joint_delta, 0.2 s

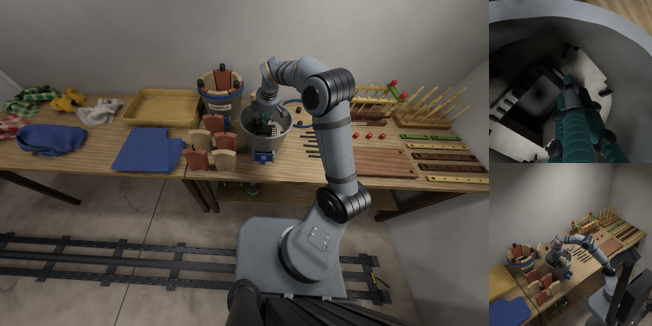R joints 36 -64 36 78 -25 65 -76, 624 110 92, 21 0 -98, 98 1 21, 16. Torso joints 595. Base. Camera 10 173 675, 54 3 -84, 6 -100 0

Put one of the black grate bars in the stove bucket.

R500500501500500499500515 B500500500
